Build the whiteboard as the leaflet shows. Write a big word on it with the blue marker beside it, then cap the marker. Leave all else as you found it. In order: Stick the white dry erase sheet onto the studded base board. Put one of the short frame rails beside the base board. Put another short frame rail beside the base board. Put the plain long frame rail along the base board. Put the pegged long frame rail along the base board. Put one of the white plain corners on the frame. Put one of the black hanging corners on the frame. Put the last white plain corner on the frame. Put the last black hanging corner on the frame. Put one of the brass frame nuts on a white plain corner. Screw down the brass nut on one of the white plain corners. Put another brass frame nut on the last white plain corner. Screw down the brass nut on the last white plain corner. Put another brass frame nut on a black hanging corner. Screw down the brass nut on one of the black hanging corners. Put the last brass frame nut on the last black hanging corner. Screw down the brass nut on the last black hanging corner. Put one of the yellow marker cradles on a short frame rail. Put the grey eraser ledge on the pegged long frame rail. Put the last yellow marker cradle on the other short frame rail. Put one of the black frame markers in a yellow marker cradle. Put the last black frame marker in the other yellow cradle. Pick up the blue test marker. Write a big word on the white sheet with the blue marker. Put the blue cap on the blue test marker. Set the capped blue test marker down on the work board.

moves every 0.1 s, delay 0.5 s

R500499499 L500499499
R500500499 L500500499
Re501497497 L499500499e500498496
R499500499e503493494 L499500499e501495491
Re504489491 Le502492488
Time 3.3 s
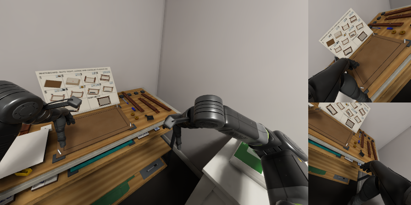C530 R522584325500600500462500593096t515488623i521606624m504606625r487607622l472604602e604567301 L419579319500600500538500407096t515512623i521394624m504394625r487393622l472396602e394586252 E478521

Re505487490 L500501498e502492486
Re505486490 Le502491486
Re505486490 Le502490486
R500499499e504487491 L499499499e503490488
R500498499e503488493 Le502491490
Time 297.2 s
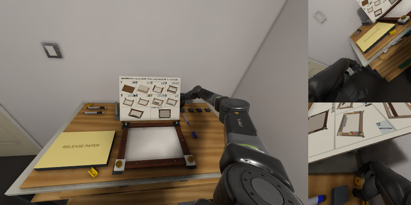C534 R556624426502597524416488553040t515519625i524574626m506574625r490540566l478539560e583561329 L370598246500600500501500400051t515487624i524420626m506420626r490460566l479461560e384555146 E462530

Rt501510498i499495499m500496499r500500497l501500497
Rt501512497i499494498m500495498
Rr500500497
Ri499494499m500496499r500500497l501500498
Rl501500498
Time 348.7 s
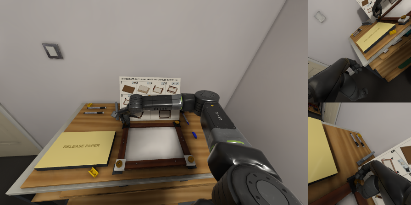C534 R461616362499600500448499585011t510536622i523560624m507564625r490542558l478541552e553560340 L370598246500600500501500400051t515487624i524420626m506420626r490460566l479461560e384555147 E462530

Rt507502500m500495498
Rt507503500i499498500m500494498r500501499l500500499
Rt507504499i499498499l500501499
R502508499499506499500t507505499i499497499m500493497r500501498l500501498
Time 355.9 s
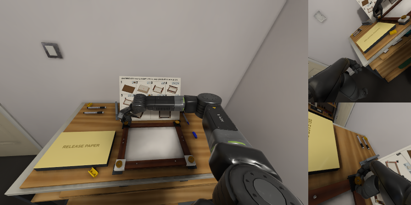C534 R462618362500600500426500567017t511532623i525565625m506563624r490543556l478542551e558562338 L370598246500600500501500400051t515487624i524420626m506420626r490460566l479461560e385555146 E462530

hold
hold
Rt512516495i498486496
Rt506507498i499494498
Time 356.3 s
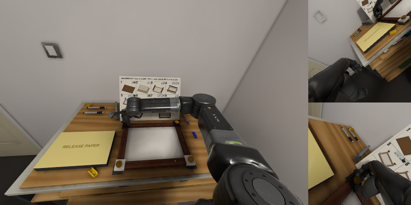C534 R462618362500600500450500587013t513533623i524566625m505557622r490543556l478542551e554563339 L370598246500600500501500400051t515487624i524420626m506420626r490460566l479461560e384555146 E462530

Rt500499500i499500500
Ri500501500m500501500
Rt501498500i500502500m500502500
Rt502498500i500502500m500503500
Rt503497500i500504500m500504500
Rt504492501i500506500m501510501r500498504l500498504
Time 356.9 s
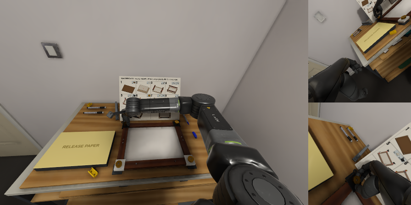C534 R462618362500600500451500587014t512533623i524566625m505558623r490543556l478542551e554563339 L370598246500600500501500400051t515487624i524420626m506420626r490460566l479461560e384555146 E462530

Rt504491501i500504500m501511501r500499503l500499503
Rt502494501i500501500m501511501r500498507l501498506
Rt501498500m501504501r500499504l500500503
R502496500m500499501r500500504l500500503
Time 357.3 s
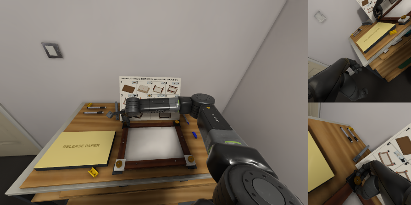C534 R462618362500600500451500587020t510529623i523568626m505561624r490543556l478542551e554563339 L370598246500600500501500400051t515487624i524420626m506420626r490460566l479461560e384555146 E462530

R502491500t500501500r500500502l500500502
R508485501500499500500m500498500r500500502
R515480501500497500500r500500502
R528480502500494500500r500500502l500500501
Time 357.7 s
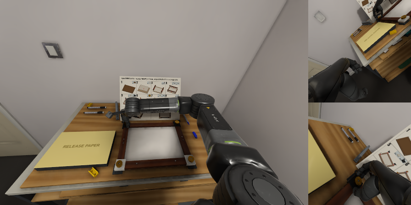C534 R461618361500600500451500587037t515521624i523573626m506573625r490542560l478540554e554563339 L370598246500600500501500400051t515487624i524420626m506420626r490460566l479461560e385555146 E462530

R541485504500491500500t500499500m500501500r500499501e544489489
R550492505500489500500r500499501
R555496505500488500500
R555499504500488500500l501499501
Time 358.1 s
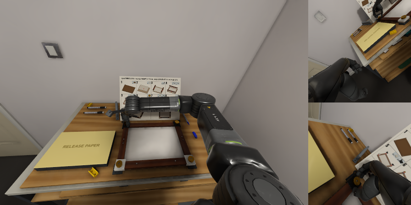C534 R463614362500600500450500586035t515522624i523572626m506572625r490541564l478540558e557561339 L370598246500600500501500400051t515487624i524420626m506420626r490460566l479461560e385555146 E462530

R556499505500488500500
R555499505499488500500
R555499506499488500500
R554500506500488500500
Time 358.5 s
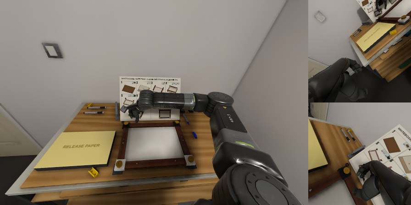C534 R477609363500600500440499580036t515521624i523572626m506572625r490540566l478540559e571558335 L370598246500600500501500400051t515487624i524420626m506420626r490460566l479461560e385555146 E462530

R555500506500488500500
R555500505500488500500
R554500505500488500500
R550503505500489500500
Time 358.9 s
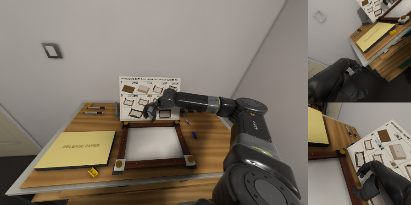C534 R503609365500600500426500567036t515521624i523572626m506573625r490540566l479539560e597557319 L370598246500600500501500400051t515487624i524420626m506420626r490460566l479461560e384555146 E462530

R544507505500490499500e512501483
R533511503500492499500
R520513502500495500500
R509514501
